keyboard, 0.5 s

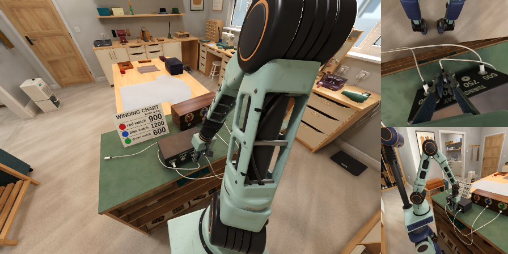R 32 607 378, -20 98 0, -88 -18 -45, 11. Camera 1558, 0 70 71, 100 0 0

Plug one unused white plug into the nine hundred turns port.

> a5 w9 x11
